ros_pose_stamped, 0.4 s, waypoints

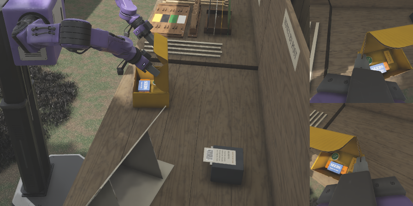R 532 -124 198, 65 26 -71, 39 -92 3, 2. L 547 157 193, 64 -30 -71, -45 -89 -3, 2. Base. Camera 469 -1543 1011, 4 82 -56, 100 -4 0
right_pose: {position: {x: 0.5322, y: -0.1235, z: 0.1983}, orientation: {x: -0.906, y: -0.191, z: -0.373, w: 0.063}}
right_gripper: {position: 0.0021}
left_pose: {position: {x: 0.5473, y: 0.1569, z: 0.1931}, orientation: {x: 0.897, y: -0.220, z: 0.376, w: 0.077}}
left_gripper: {position: 0.0024}
base: {forward: 0.0000, left: 0.0000, turn_left: 0.000}

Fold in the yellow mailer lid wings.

right_pose: {position: {x: 0.5019, y: -0.0954, z: 0.1777}, orientation: {x: -0.870, y: 0.023, z: -0.492, w: -0.013}}
right_gripper: {position: 0.0000}
left_pose: {position: {x: 0.5139, y: 0.1329, z: 0.1733}, orientation: {x: 0.870, y: -0.009, z: 0.493, w: 0.009}}
left_gripper: {position: 0.0000}
base: {forward: -0.0001, left: 0.0000, turn_left: 0.000}
